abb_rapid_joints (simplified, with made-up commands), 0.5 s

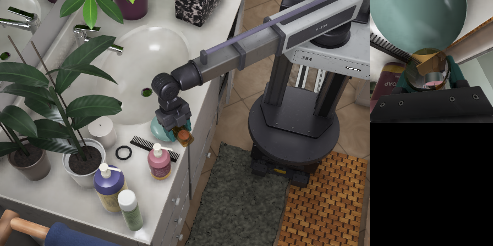R joints 42 118 118 17 -92 84, 557 -378 57, 17 24 -95, -82 58 0, 53. Torso joints 541. Base. Camera 1242 -103 1257, -51 -19 -84, -31 95 -2
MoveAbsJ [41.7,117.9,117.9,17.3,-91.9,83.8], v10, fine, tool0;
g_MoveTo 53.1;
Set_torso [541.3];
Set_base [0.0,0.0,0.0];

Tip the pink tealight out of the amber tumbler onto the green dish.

MoveAbsJ [44.7,120.6,120.6,27.5,-94.6,81.6], v100, fine, tool0;
g_MoveTo 45.3;
Set_base [-0.1,0.0,0.0];
